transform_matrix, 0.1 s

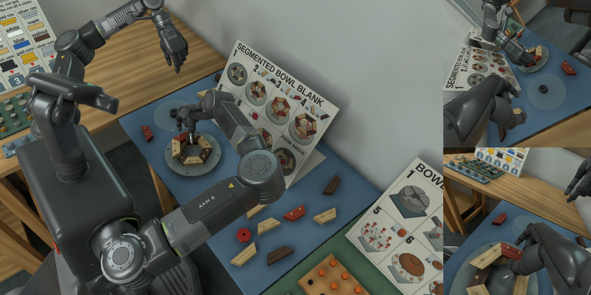R 389 139 65, -29 0 -96, 2 100 0, 21, tips 15 22 125, 15 72 126, 6 43 74, -10 40 66, -21 40 59. L 486 344 164, 0 0 -100, 1 100 0, 22, tips 15 -21 124, 15 -72 125, 6 -44 74, -10 -40 66, -21 -39 60. Base. Camera 59 -530 931, 36 50 -79, 80 -59 -1
right matrix: -0.955 0.020 -0.295 0.389 0.020 1.000 0.002 0.139 0.295 -0.004 -0.956 0.065; gripper: 0.021; thumb: 0.015 0.022 0.125; index: 0.015 0.072 0.126; middle: 0.006 0.043 0.074; ring: -0.010 0.040 0.066; little: -0.021 0.040 0.059
left matrix: -1.000 0.007 -0.003 0.486 0.007 1.000 0.005 0.344 0.003 0.005 -1.000 0.164; gripper: 0.022; thumb: 0.015 -0.021 0.124; index: 0.015 -0.072 0.125; middle: 0.006 -0.044 0.074; ring: -0.010 -0.040 0.066; little: -0.021 -0.039 0.060
base: 0.000 0.000 0.000

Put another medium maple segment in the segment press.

right matrix: -0.955 0.020 -0.294 0.388 0.020 1.000 0.002 0.144 0.294 -0.004 -0.956 0.094; thumb: 0.015 0.021 0.124
left gripper: 0.021; index: 0.016 -0.072 0.125; ring: -0.010 -0.040 0.065; little: -0.021 -0.039 0.059
